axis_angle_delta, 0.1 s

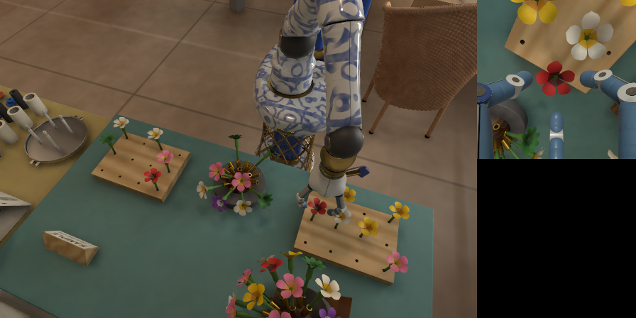R 463 193 143, 1 0 -100, 100 4 1, 62, tips 0 -39 146, 34 19 147, -33 19 146. Base. Camera 899 139 867, -55 -22 -81, -36 93 -1

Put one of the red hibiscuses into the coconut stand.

position: -0.4 0.0 -1.8; gripper: 6.1; thumb: 0.0 0.0 0.0; index: 0.0 0.0 0.0; middle: 0.0 0.0 0.0
base: 0.0 0.0 0.0
